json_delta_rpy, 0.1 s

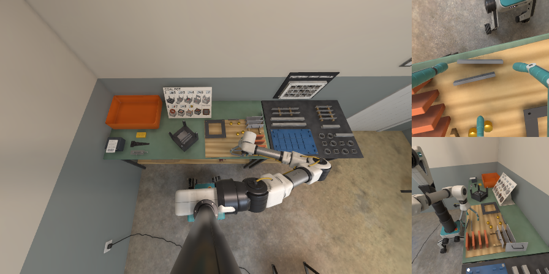R 368 -314 869, 7 -2 -100, 72 69 4, 137, tips 0 -75 199, 65 37 199, -64 37 199. Base. Camera 34 -15 1975, 39 -2 -92, -7 -100 -1

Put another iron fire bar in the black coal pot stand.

{"arm": {"position": {"x": -0.1, "y": 0.2, "z": -3.6}}}
